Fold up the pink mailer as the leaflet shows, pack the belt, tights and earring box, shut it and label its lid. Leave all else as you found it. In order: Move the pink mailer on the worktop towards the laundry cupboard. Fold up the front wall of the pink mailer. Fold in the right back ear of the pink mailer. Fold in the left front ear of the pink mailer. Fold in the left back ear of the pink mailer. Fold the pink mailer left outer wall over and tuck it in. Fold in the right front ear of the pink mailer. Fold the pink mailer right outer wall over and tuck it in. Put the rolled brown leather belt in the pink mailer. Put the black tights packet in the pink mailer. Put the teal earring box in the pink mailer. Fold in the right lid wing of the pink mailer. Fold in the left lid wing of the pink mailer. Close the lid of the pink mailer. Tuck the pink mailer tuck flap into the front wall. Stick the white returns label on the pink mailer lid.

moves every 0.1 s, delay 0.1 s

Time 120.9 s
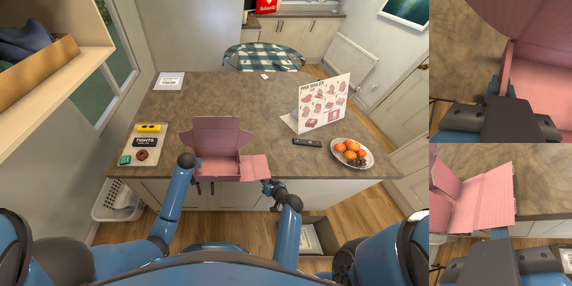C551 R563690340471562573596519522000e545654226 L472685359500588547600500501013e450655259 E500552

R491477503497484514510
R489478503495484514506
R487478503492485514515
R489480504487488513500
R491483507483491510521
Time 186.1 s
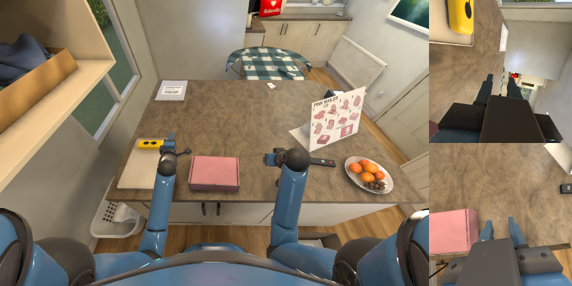C552 R562651344500585553600500500035e555655255 L444655383487525596507404526034e446656248 E500552

hold
hold
hold
B499498501
B496495502
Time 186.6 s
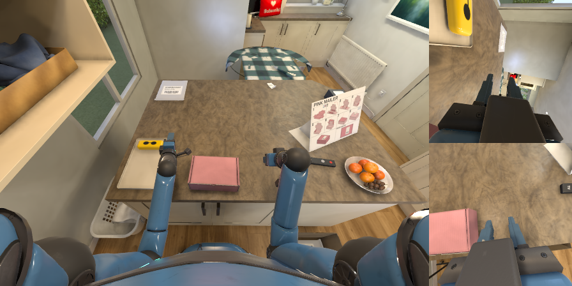C552 R562651343500585553600500500035e555655254 L444655382487524596507404526034e446656248 E500552

B492492503
B489489503
B487485505
L501498498 B484482506
B481479507
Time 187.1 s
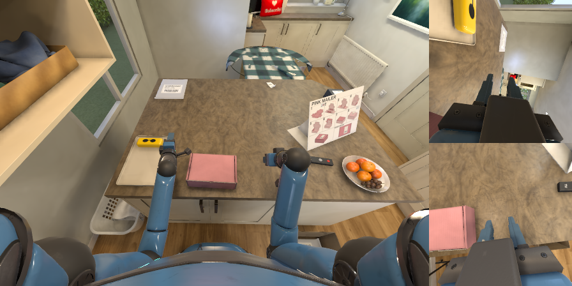C552 R562651343500585553600500500035e556655254 L444655382487524596507404526034e447656247 E500552

R501500500 B478476508
B476473509
B474471510
B472469511
B470467512
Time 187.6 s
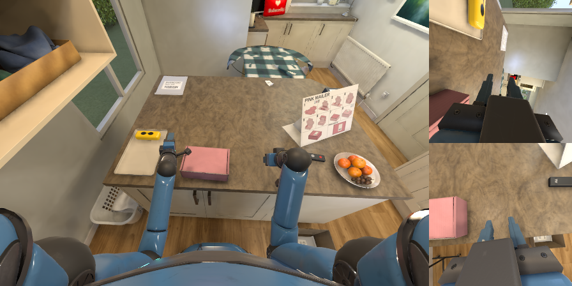C552 R562651343500585553600500500035e555655254 L444655382487525596507404526034e446656247 E500552

B469465512
B467463513
B466461513
B465460513
B464460514
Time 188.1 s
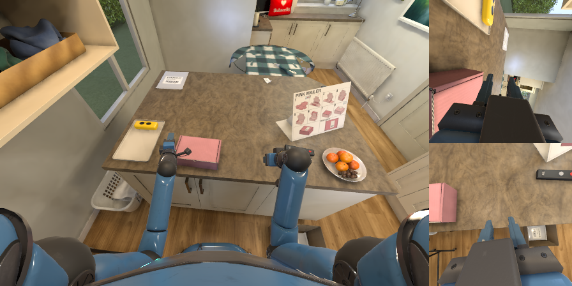C552 R562651344500585553600500500035e557655253 L444655382487524596507404526034e448656245 E500552

B463460514
B463459514
B463458514
B464459514
B464460514
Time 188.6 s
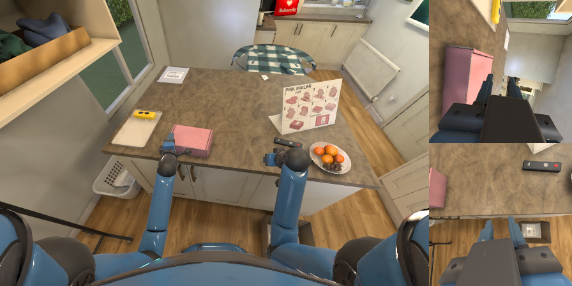C552 R562651344500585553600500500035e557655253 L444655382487524596507404525034e448656246 E500552

B465460514
B466461513
B467463512
B468465512
B471467512
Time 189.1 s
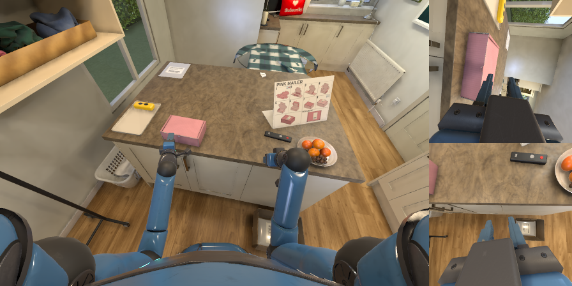C552 R562651344500585553600500500035e556655253 L444655382487524596507404525034e447656246 E500552

B472469511
B474472510
B477474509
B479476508
B481479507
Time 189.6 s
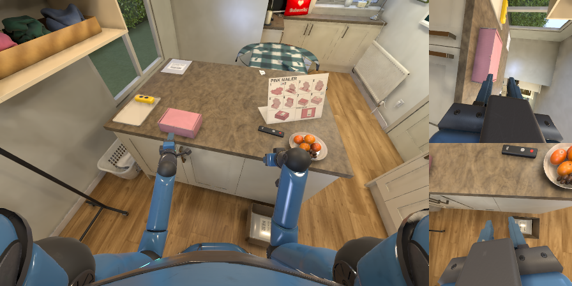C551 R562651344500585553600500500035e556655254 L444655383487524596507404525034e447656247 E500552

B484483506
B487486505
B490489504
B493492503
B496496501
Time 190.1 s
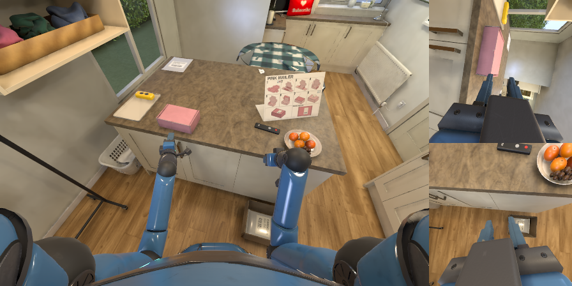C551 R562651344500585553600500500035e555655255 L443655383487524596507404525034e446656248 E500552

hold
B500498500
B499495500
B498491500
B497488500
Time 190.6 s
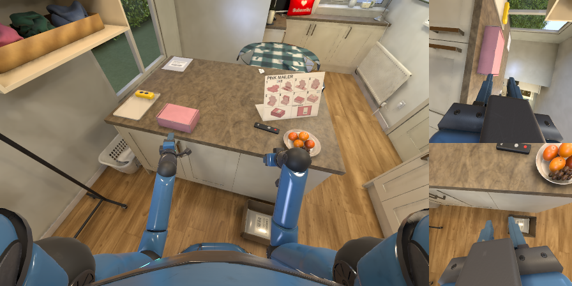C552 R563651343500585553600500500035e556655254 L444655382487525596507404526034e447656247 E500552

B496486500
B495483500
B494480500
B493477500
B493475500
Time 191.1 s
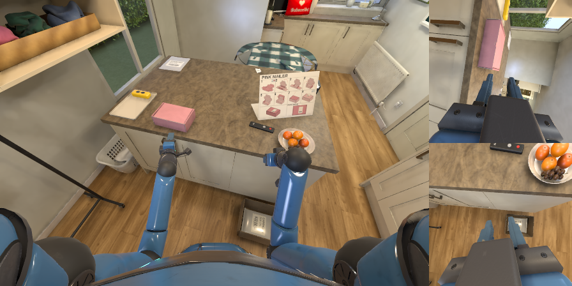C552 R562651344500585553600500500035e555655254 L444655382487524596507404526034e446656248 E500552

B493472500
B492469500
B490467500
B490465500
B490462500
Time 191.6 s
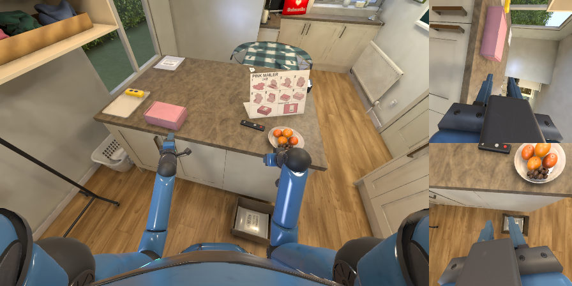C552 R562651343500585553600500500035e557655254 L444655382487525596507404526034e448656247 E500552

B489460500
B488458500
B488456500
B487454500
B486453500
